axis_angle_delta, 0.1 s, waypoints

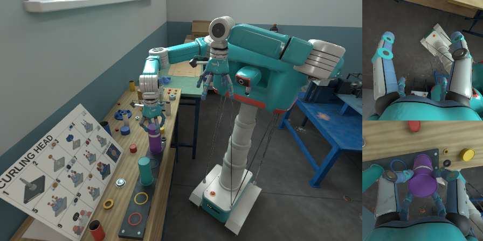R 553 -232 154, -1 1 -100, -94 35 1, 52, tips 0 -32 122, 33 0 122, 0 33 123, -32 0 123. L 418 -23 356, 0 0 -100, 0 -100 0, 126, tips 0 73 123, 73 0 123, 0 -73 123, -73 0 123. Base. Camera 1002 286 663, -64 -51 -57, -63 77 2

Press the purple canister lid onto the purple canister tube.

right position: 0.0 0.1 -0.3; gripper: 3.7; thumb: 0.0 1.2 -0.4; index: -1.9 0.0 -0.7; middle: 0.0 -2.0 -0.7; ring: 2.0 0.0 -0.7
left position: 0.0 0.0 0.0
base: 0.0 0.0 0.0
